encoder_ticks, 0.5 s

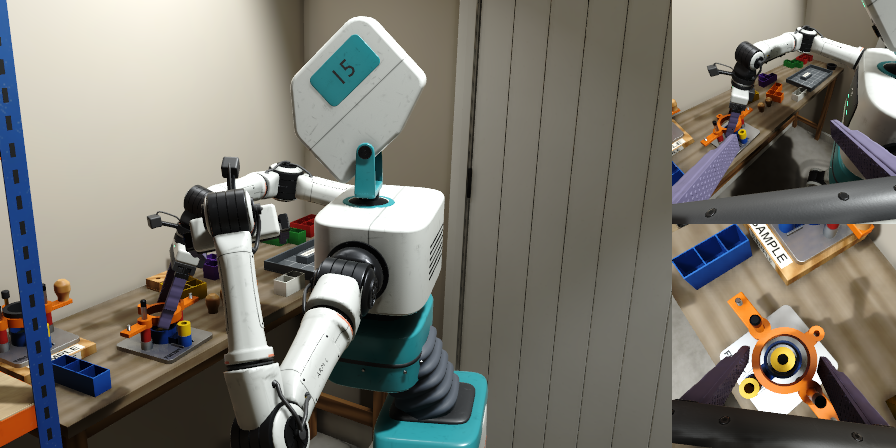R joints 98 12 -90 91 -98 78 49, 510 55 911, 31 19 -93, 53 -85 0, 95. L joints 4 68 63 131 -36 91 3, 237 232 1148, 32 -83 -46, -89 -43 16, 128. Torso joints 269. Base. Camera -239 1263 1515, 27 -92 -28, -96 -29 0
3167,2185,1029,3085,935,2930,2601,95,2094,2822,2765,3541,1633,3088,2083,128,269,0,0,2048

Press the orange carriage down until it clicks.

3191,2168,1050,3048,960,2953,2579,95,2094,2822,2765,3541,1633,3087,2083,128,269,0,0,2048
